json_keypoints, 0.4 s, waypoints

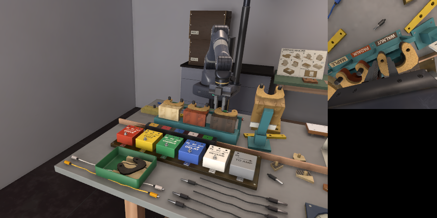R 601 291 151, -1 2 -100, -3 100 2, 27. Base. Camera 1635 667 578, -76 -53 -38, -58 82 1
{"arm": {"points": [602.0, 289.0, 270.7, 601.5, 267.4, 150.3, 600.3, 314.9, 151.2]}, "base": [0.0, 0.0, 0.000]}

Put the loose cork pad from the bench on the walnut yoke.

{"arm": {"points": [601.7, 288.9, 269.7, 601.4, 261.8, 149.2, 599.9, 320.2, 150.3]}, "base": [-0.1, 0.0, 0.000]}
